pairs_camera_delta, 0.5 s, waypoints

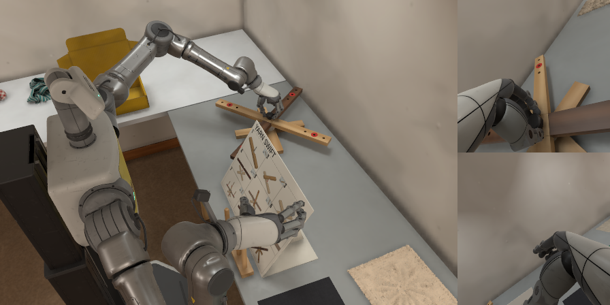R 91 109 852, 29 -30 91, 96 16 -25, 104, tips 9 -10 133, 25 112 135, 7 113 135, -11 113 131. L 170 -158 1661, 6 72 69, -98 -10 19, 23, tips 15 -31 134, 26 -70 135, 7 -71 135, -11 -46 60. Base. Camera 1125, -6 -72 -69

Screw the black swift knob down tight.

R: position x=+0 y=-2 z=+1 rotation rx=-0.1 ry=+0.0 rz=+0.0 | L: position x=+2 y=-1 z=+2 rotation rx=+2.5 ry=+33.1 rz=+31.5 grip=-15 thumb thumb_x=+1 thumb_y=-27 thumb_z=-10 index index_x=-3 index_y=+13 index_z=-4 middle middle_x=+0 middle_y=+13 middle_z=-5 ring ring_x=+0 ring_y=-2 ring_z=+0 | base forward=+0 left=+0 turn_left=+0.0
